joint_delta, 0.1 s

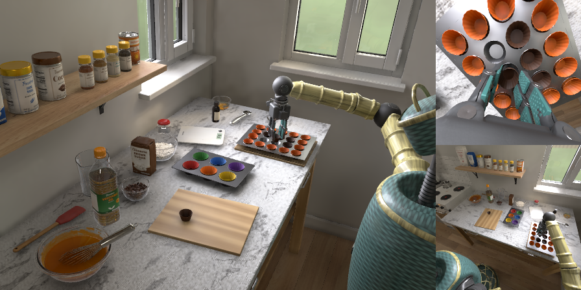R joints 108 64 88 99 100 102 -105, 720 -425 80, 0 1 -100, -63 -77 -1, 35. Torso joints 435. Base. Camera 18 1096 913, 49 -73 -48, -82 -57 4

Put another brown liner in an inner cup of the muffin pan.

R498501499501499497500498 B500500500
